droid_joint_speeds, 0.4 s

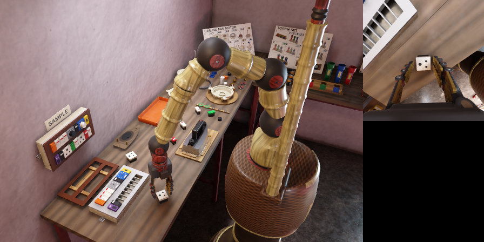R joints -34 16 40 101 0 22 -108, 423 265 53, 0 0 -100, -61 -79 0, 58. Torso joints 262. Base. Camera -47 1026 1122, 35 -72 -61, -90 -44 0

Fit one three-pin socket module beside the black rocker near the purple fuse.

[0.00, 0.03, 0.02, -0.01, -0.01, -0.04, 0.01, 0.75, 0.000, 0.000, 0.000, 0.000]
